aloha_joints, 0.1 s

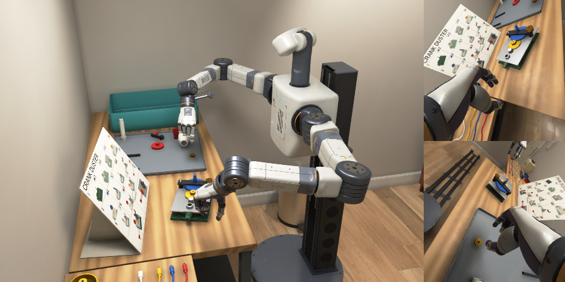R joints 94 63 -93 115 111 -58 -34, 459 -176 105, 0 0 -100, 18 98 0, 23, tips 14 20 124, 15 73 125, 6 43 74, -10 40 66, -21 39 60. L joints 83 85 -76 99 113 -67 -39, 489 411 132, 0 0 -100, -64 77 -1, 40, tips 15 -20 124, 23 -75 125, 6 -75 125, -10 -41 65, -22 -39 59. Torso joints 607. Base. Camera 677 1453 926, -16 -88 -45, -98 20 -2
[1.451, 1.479, -1.325, 1.733, 1.975, -1.172, -0.684, 0.42, 0.015, -0.020, 0.124, 0.023, -0.075, 0.125, 0.006, -0.075, 0.125, -0.010, -0.041, 0.065, -0.022, -0.039, 0.059, 1.645, 1.105, -1.622, 2.007, 1.944, -1.005, -0.585, 0.24, 0.014, 0.020, 0.124, 0.015, 0.073, 0.125, 0.006, 0.043, 0.074, -0.010, 0.040, 0.066, -0.021, 0.039, 0.060, 0.607, 0.000, 0.000, 0.000]

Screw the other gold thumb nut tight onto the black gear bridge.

[1.450, 1.479, -1.326, 1.732, 1.975, -1.173, -0.684, 0.42, 0.015, -0.019, 0.124, 0.023, -0.075, 0.125, 0.006, -0.075, 0.125, -0.010, -0.041, 0.065, -0.021, -0.039, 0.059, 1.578, 1.135, -1.633, 1.991, 1.933, -0.973, -0.665, 0.24, 0.015, 0.020, 0.124, 0.015, 0.073, 0.125, 0.006, 0.044, 0.073, -0.010, 0.040, 0.065, -0.021, 0.039, 0.060, 0.607, 0.000, 0.000, 0.000]
